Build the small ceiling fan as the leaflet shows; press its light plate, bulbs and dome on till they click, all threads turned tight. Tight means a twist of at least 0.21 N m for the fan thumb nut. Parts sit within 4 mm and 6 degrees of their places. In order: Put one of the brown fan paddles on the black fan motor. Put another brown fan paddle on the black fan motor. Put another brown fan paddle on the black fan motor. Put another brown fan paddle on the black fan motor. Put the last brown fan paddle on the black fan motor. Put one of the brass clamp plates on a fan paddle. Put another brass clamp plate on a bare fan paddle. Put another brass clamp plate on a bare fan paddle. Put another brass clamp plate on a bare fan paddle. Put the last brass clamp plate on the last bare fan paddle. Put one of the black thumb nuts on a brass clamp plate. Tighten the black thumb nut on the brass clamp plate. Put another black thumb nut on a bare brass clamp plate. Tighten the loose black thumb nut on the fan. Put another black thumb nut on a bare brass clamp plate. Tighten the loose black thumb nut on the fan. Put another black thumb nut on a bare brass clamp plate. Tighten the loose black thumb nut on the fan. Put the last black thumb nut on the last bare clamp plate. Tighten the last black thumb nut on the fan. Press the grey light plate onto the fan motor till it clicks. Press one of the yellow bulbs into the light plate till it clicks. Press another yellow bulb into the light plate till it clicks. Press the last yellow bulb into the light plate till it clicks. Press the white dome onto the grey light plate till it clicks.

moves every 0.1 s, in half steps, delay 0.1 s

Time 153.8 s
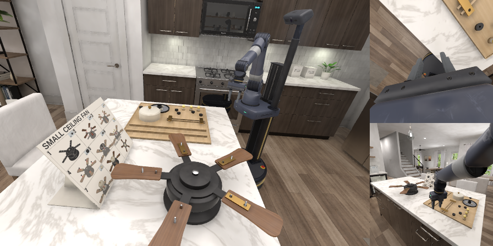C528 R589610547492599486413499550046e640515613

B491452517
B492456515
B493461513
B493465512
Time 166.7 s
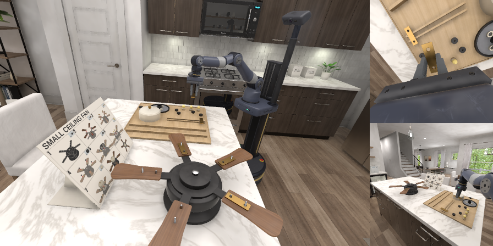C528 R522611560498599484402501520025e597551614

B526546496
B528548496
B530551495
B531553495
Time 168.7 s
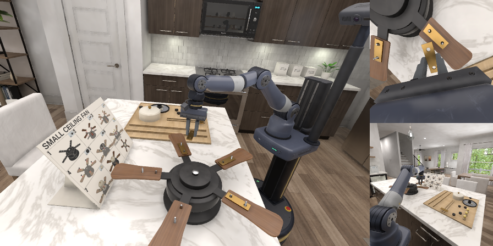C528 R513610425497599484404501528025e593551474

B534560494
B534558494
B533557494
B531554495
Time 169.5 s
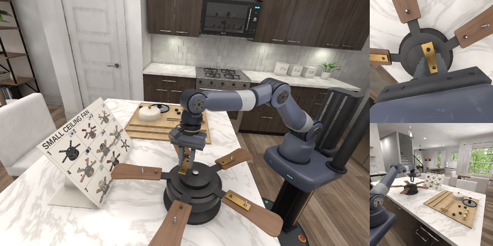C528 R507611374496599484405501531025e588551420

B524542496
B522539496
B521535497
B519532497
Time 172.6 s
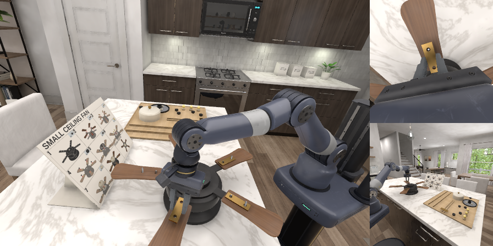C528 R502618339494599485406500534025e584549379

R502516501
R501512503
R502508501
R502504501
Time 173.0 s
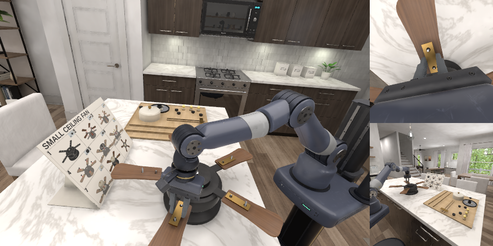C528 R502622339495599485406500534025e584550379

hold
hold
hold
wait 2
R502498501500500500513
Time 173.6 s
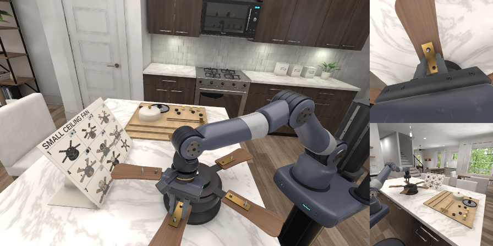C528 R502623339495599485406500534025e583550379

hold
hold
hold
R501484503
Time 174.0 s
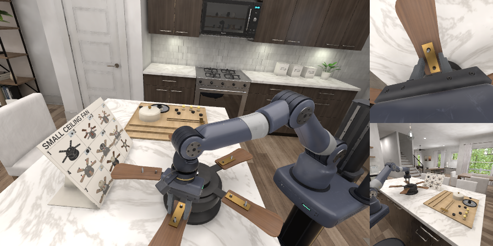C528 R502623339495599485406500534038e583550379

R501456503
R506440522501508498508
R512444557502522496500
R517460594503536495500
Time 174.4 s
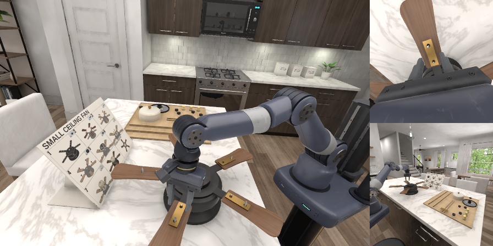C528 R503614342495599486408501539046e585548380

R520480621506548494500
R523496636507556492500
R526502640507556492500
R525504642507556495500
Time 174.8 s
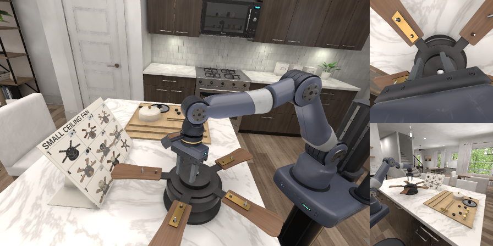C528 R508611368495599491428503570046e591537391

R524504639509556496500
R525504637507556495500
R524504639508556498500
R524504639508556498500
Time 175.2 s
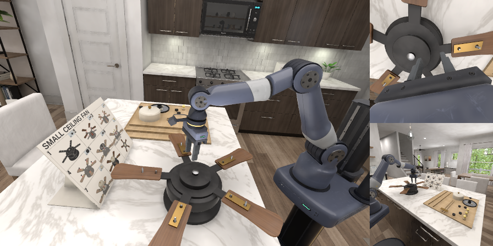C528 R513612398496600498464501593046e597530402

R525504637507556499500
R523508636509556500500
R525512637509554500500
R523518636508554502500
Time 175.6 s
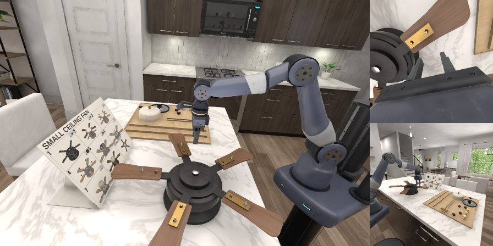C528 R519614428497600505506496600046e600527413

R523524636510556503500
R524528634509556505500
R522534633509554505500
R522536633509552505500
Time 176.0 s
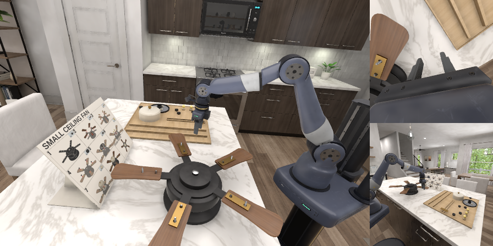C528 R525619458498599511546491588046e601529424

R522538631508552507500
R522538631510554508500
R522538633510554508500
R522536631509552509500
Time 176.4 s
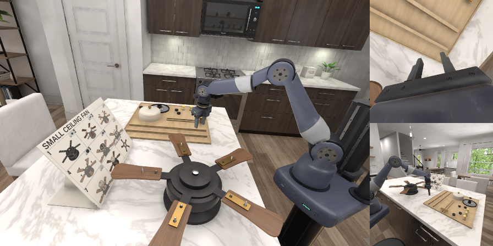C528 R530628487500598518578489562046e598535436

R522536631510552510500
R522538631510552510500
R521538628509550512500
R519534618509546512500
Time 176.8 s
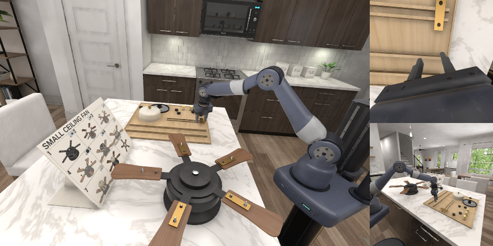C528 R536637516501597523596493527046e596545450

R516528600508540511500
R510522576507530508500
R508516552506520506500
R504510530504512505500
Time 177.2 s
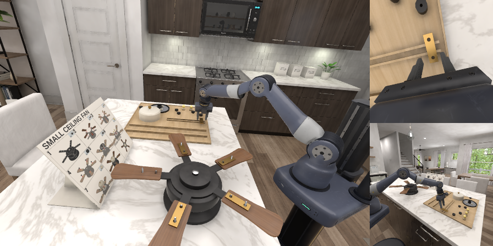C528 R539643536501596528600499500046e596557462

R503504511
hold
R501498498500500500500
hold
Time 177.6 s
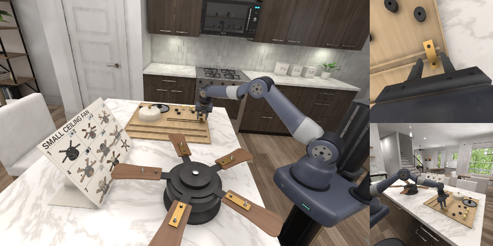C528 R540644539501596529600501496046e596559464

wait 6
R500498496
hold
R502498496
hold
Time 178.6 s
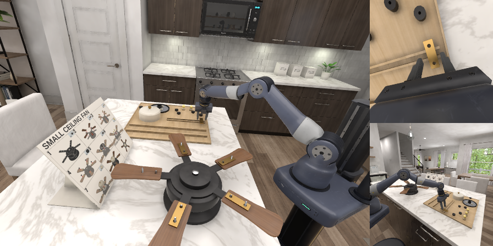C528 R540644538501596529600501496046e596560464

hold
R503504504
R503508506500498500500
R504510505
R502510501
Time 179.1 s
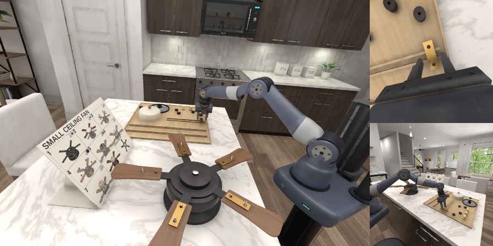C528 R540645539501596529600500496046e596560465

R502510501
R500508500
R501502498
hold
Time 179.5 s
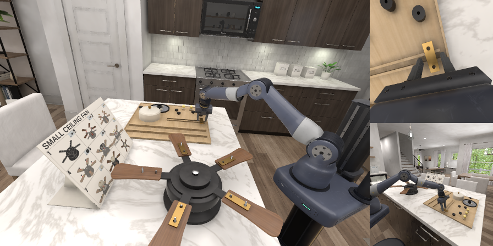C528 R540647540501596529600500497046e595562465

hold
R501498498501500498471
hold
hold
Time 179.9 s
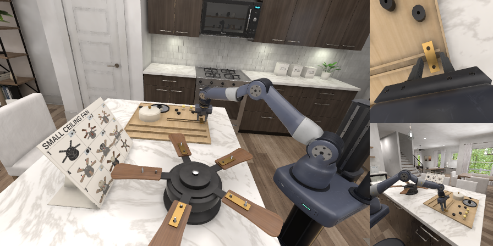C528 R540648540501596529600500497040e595562465

hold
hold
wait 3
R503478499500500500490
R501458494500498500500
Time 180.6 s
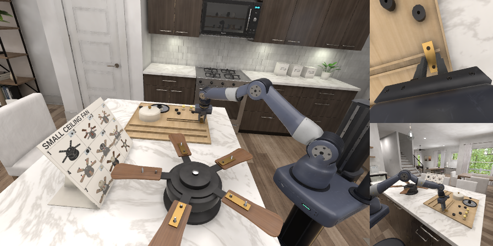C528 R540648540501596529600500497025e595562465

R492442473499492502500
R482438446498486499500
R468440416496478498500
R460448391495470497500
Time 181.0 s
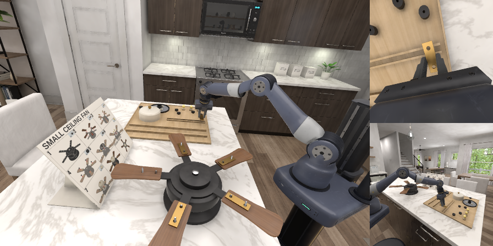C528 R538637534500596529600500502025e596555461

R456456377495466497500
R456462377495466497500
R457464378494466499500
R456462377494466499500
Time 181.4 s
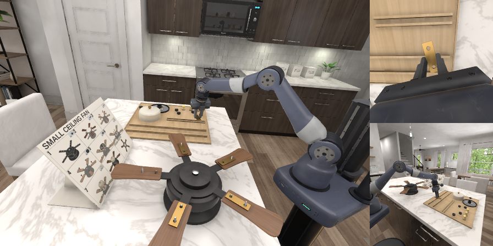C528 R528627510495597525596498526025e596543448

R454462376496466500500
R453464378496466500500
R455464379497466501500
R456464377497466501500
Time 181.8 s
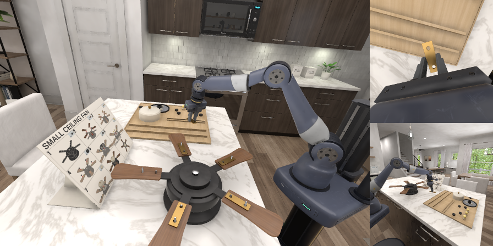C528 R517620483490598520587499550025e595537435

R456468377497466501500
R454476376497466501500
R454488376499464502500
R452496375498464504500
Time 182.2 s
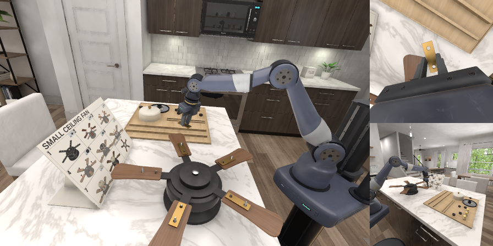C528 R506613456485598515571500571025e594535424

R453498374498464504500
R453500374500464504500
R453498374500464504500
R454500376500466504500
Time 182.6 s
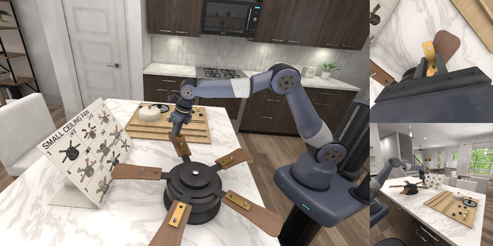C528 R494613429480597510549501587025e589537414

R452500375502464505500
R453500378502466505500
R456500385502468505500
R463500397502472505500
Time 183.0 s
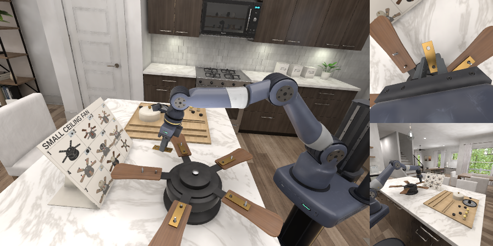C528 R483613402475597505524501597025e582544403

R473500424502478505500
R480498445500484504500
R487498465501490503500
R492498477501492503500
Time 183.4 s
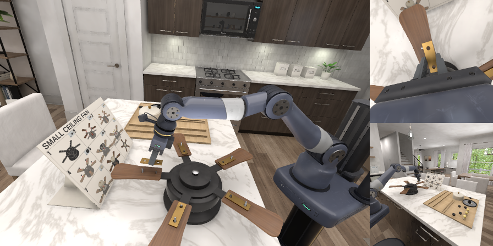C528 R476614384471596502507500600025e577552395

R496498486
R498498492500498500500
hold
hold
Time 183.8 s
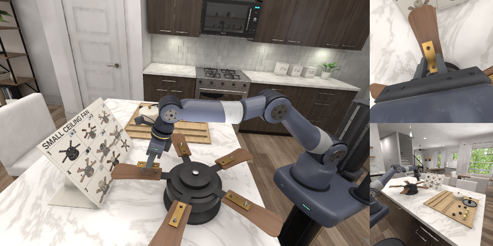C528 R474614380470595502503499600025e576555393

hold
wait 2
R504498502
R504498505
hold
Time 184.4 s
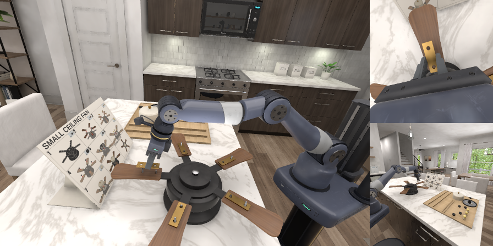C528 R474614380470595502503499600025e576555393

hold
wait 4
R504508502497498501500
R504516502497496501500
R503520504
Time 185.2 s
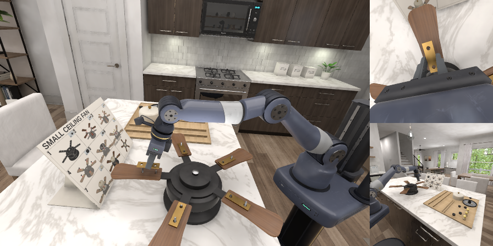C528 R475615381470595501503500600025e576555394

R502520501
R502520501
R502518501
R502514501
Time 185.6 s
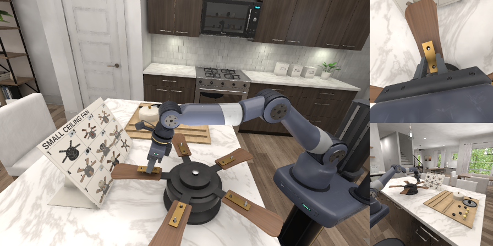C528 R475619381470595500502501600025e576555394

R502514501
R500510500
R499504502
hold
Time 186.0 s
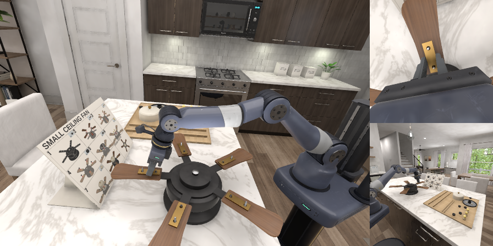C528 R475622381470596500502500600025e576555394

hold
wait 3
R499502502500500500513
hold
hold
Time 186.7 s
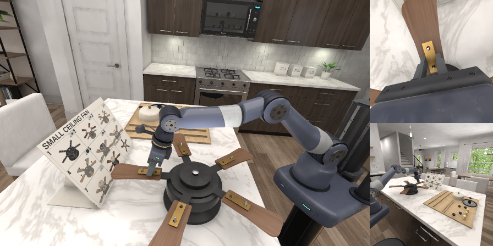C528 R475622381470595500502500600028e576555394

R504498502
R504482502
R504458502
R508442518499502502508
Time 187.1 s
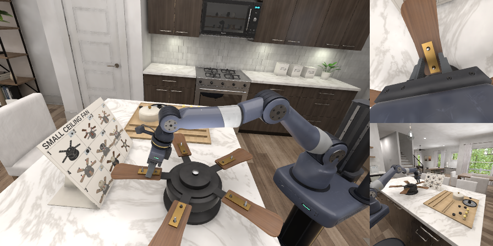C528 R475622381470595500502500600038e576555394

R518446551
R531460585501504503500
R539482611501504503500
R545496625501506503500
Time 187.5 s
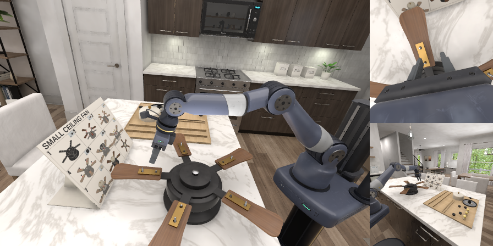C528 R478611391469595501503500600046e581547399

R545504630501506503500
R545504630501506503500
R546504628501506503500
R546506628503506504500
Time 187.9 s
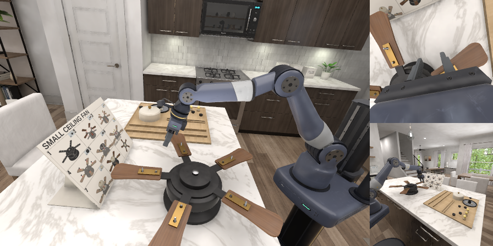C528 R488612418467594502507500600046e590536411

R545506630503506504500
R544506627501506503500
R544506627501506503500
R544510627500506504500
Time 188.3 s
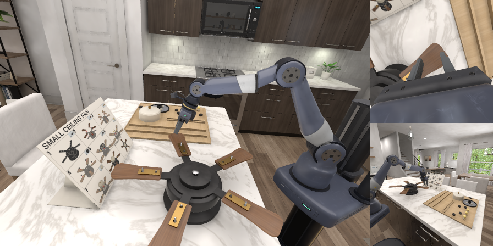C528 R498613446465593505512500599046e597531422

R542516626501506503500
R542522626503506504500
R542526626503506504500
R543530624500504504500
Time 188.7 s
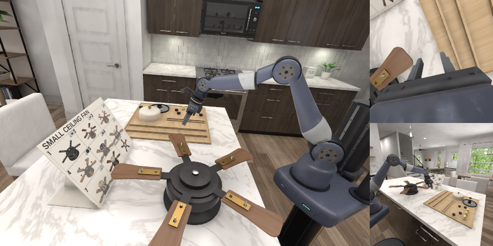C528 R508617474462592507516500599046e601532433

R542534623500504504500
R543536622503506504500
R541534621503506504500
R542534623501506503500
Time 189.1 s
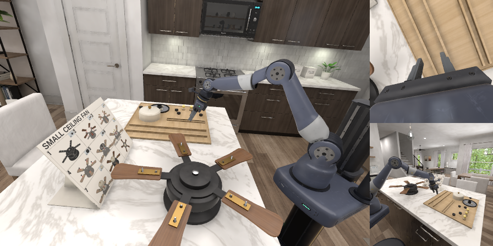C528 R518624501460591508519500598046e602537447

R542536623500506504500
R542536623502506505500
R542536623503506504500
R539536620501506503500
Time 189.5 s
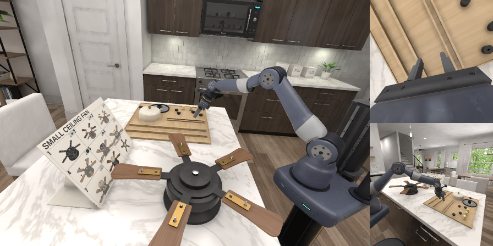C528 R527632528458590510523500597046e604548462

R538534617500506504500
R538532610
R532526591503504504500
R523520570
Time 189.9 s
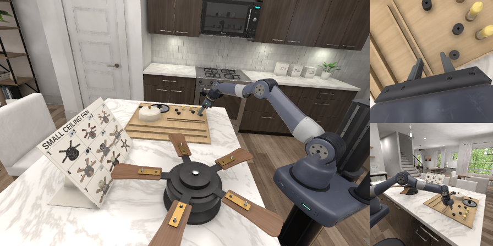C528 R537640554456589511527501596046e607567477

R515512547501502503500
R511508529
R505500512
hold
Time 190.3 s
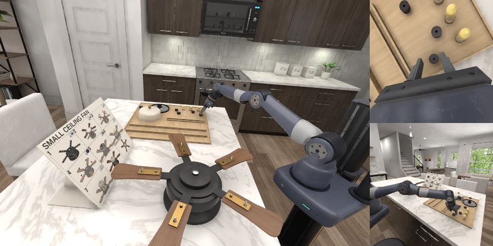C528 R541644565455588512528501596046e609582484

hold
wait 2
R499498497
R498498495
hold
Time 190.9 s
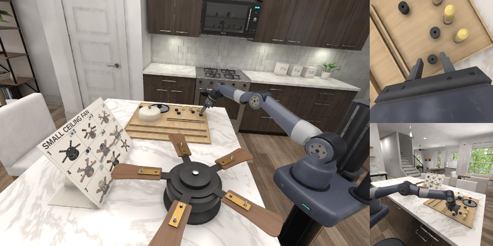C528 R541644566455588513529501596046e609583484

R500498496
hold
hold
hold
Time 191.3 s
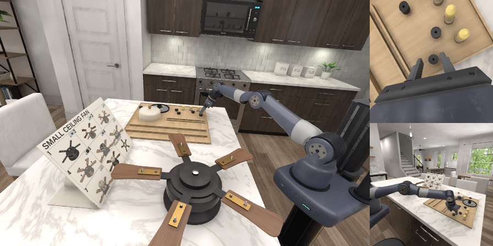C528 R541644565455588513529501596046e609582484

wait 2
R504504500502508501500
R506508501503516499500
R505508498501514498500
R503512499500508500500
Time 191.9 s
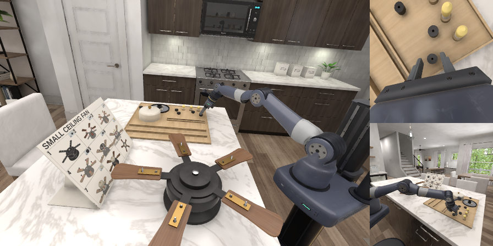C528 R541645565456588517535500594046e609578483

R503512499502504501500
R503512499
R501508498
R501508498
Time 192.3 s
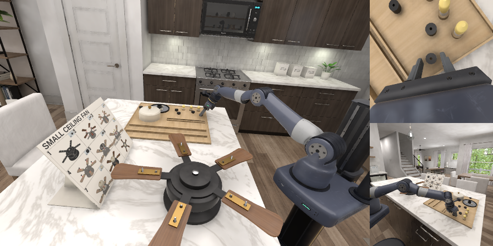C528 R542648566456588518538500593046e609577483

hold
hold
R499498497500500500473
hold
